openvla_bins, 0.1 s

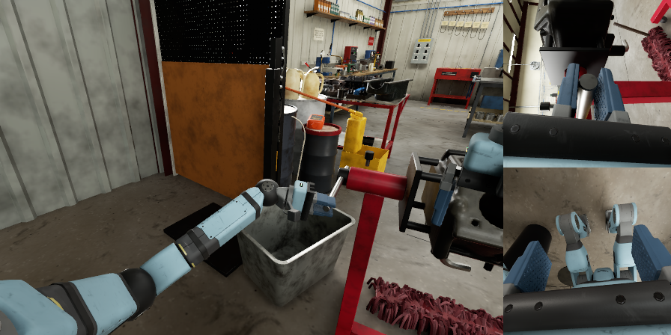R 287 71 303, 0 91 41, 77 26 -58, 94. L 211 106 694, 97 20 -13, -11 87 48, 21. Camera 1222, 0 -91 -41

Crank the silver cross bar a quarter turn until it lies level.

128 128 128 128 128 128 255 128 129 129 129 128 127 0
